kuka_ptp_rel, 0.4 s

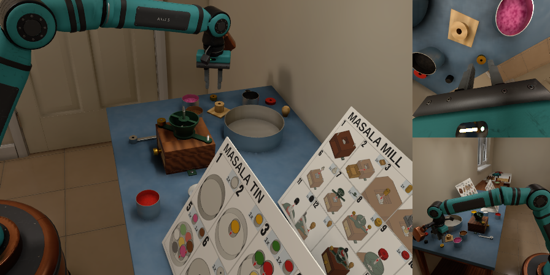R joints -6 27 78 0 74 -54, 911 88 64, 1 0 -100, -87 50 -1, 31. Camera 364 -1056 747, 34 74 -58, 91 -41 1

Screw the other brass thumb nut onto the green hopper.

PTP_REL {A1 0.04, A2 0.06, A3 -0.04, A4 -0.01, A5 0.02, A6 -0.04}
